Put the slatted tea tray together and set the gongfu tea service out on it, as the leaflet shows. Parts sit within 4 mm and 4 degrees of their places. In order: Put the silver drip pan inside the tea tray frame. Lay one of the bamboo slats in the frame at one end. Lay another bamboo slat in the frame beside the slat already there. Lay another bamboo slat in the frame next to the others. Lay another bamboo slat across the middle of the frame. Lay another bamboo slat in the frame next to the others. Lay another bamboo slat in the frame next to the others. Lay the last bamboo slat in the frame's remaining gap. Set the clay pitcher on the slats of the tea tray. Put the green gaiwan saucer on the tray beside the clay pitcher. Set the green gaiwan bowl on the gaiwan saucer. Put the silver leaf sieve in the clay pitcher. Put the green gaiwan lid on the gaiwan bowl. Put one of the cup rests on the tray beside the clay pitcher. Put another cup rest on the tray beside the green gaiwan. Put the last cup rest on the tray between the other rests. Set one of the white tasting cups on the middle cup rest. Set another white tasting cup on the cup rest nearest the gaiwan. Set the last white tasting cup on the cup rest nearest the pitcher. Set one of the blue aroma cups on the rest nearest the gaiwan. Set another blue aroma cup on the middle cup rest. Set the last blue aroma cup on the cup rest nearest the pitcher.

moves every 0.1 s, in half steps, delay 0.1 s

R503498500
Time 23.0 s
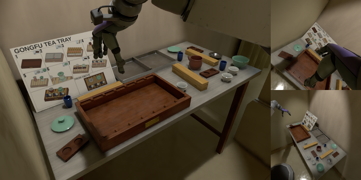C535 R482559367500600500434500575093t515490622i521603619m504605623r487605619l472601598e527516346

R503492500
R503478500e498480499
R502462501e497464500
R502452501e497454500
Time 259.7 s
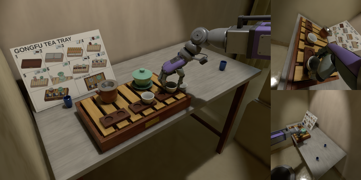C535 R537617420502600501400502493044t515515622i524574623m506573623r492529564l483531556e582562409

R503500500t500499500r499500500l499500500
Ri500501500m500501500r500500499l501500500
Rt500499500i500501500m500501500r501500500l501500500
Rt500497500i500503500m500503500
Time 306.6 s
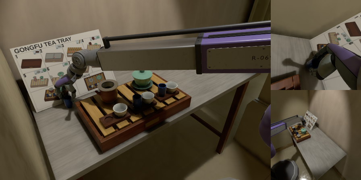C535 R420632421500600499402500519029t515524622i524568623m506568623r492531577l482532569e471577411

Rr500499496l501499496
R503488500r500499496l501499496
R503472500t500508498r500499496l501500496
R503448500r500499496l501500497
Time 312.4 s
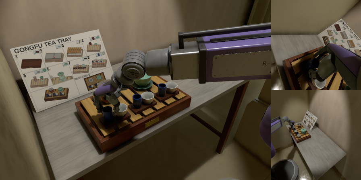C535 R473613377500600500410500544046t515517622i524577623m506578623r492529569l483530561e524559365

Rr500502505l500502507
Rr500501503l500501502
R500494500r500501503l500501502
R502476501l500500502
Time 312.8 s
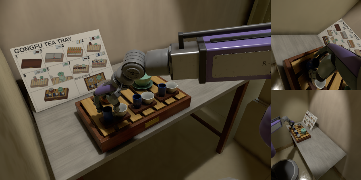C535 R473613377500600500410500544046t515517622i523578623m506578623r492531576l482532567e524559365

R503454500l500500503
R506440500
R506432500
R511424496
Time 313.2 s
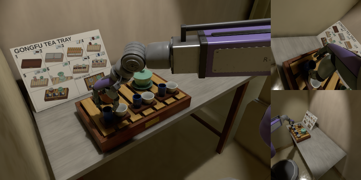C535 R473606377500600500410500544047t515517622i523578623m506578623r492531578l482532570e525553364

R519416490
R527412487
R531416485
R531426485
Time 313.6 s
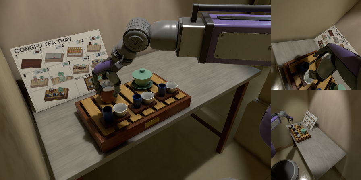C535 R477589376500600500410500544046t515517622i523578623m506578623r492531578l482532570e528540363

R526442488
R519458493
R511474496
R507486498
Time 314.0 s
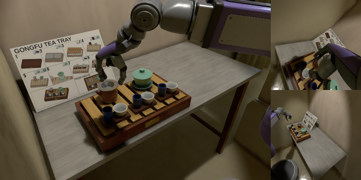C535 R482576373500600500410500544046t515517622i523578623m506578623r492531578l482532570e533530361

hold
hold
hold
hold
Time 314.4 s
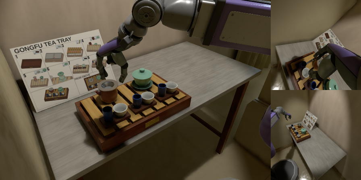C535 R482575373500600500410500544046t515517622i523578623m506578623r492531578l482532570e534528360

hold
hold
hold
hold
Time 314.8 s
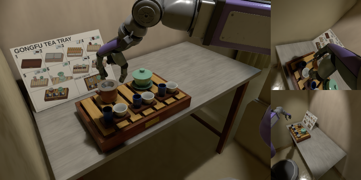C535 R482575373500600500410500544046t515517622i523578623m506578623r492531578l482532570e534528360

hold
hold
hold
hold
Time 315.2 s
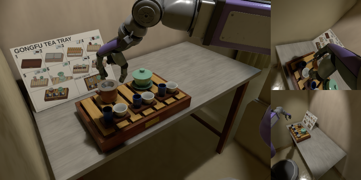C535 R482575373500600500410500544046t515517622i523578623m506578623r492531578l482532570e534528360

done
